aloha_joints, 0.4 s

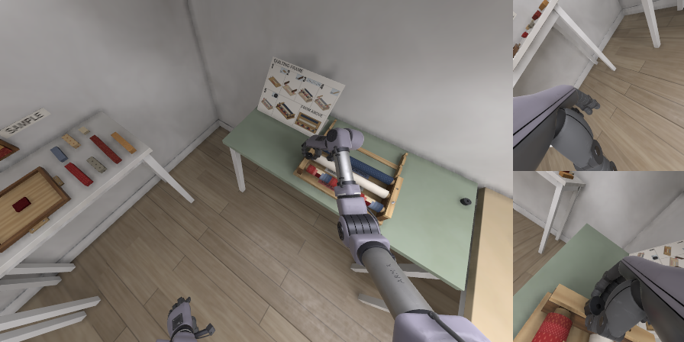R joints 36 15 68 39 -78 -44, 638 -331 904, 0 1 -100, 78 63 1, 25, tips 15 24 124, 22 63 125, 5 65 125, -11 40 62, -27 38 57. L joints -57 17 129 163 58 -134, 84 266 753, -25 5 -97, -87 -45 20, 96, tips 15 12 123, 26 -105 124, 5 -106 125, -16 -106 122, -40 -102 103. Torso joints 503. Base. Camera 224 -10 1597, 47 -7 -88, -16 -99 0
[-0.999, 0.296, 2.248, 2.853, 1.008, -2.332, 1.00, 0.015, 0.012, 0.123, 0.026, -0.105, 0.124, 0.005, -0.106, 0.125, -0.016, -0.106, 0.122, -0.040, -0.102, 0.103, 0.631, 0.270, 1.185, 0.682, -1.357, -0.770, 0.26, 0.015, 0.024, 0.124, 0.022, 0.063, 0.125, 0.005, 0.065, 0.125, -0.011, 0.040, 0.062, -0.027, 0.038, 0.057, 0.503, 0.000, 0.000, 0.000]

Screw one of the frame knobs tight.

[-0.999, 0.292, 2.247, 2.852, 1.007, -2.335, 1.00, 0.015, 0.012, 0.123, 0.026, -0.105, 0.124, 0.005, -0.106, 0.125, -0.016, -0.106, 0.122, -0.040, -0.102, 0.103, 0.513, 0.167, 1.347, 0.244, -1.219, -0.146, 0.11, 0.018, 0.057, 0.112, 0.020, 0.043, 0.118, 0.005, 0.048, 0.118, -0.011, 0.040, 0.059, -0.027, 0.038, 0.054, 0.503, 0.000, 0.000, 0.000]
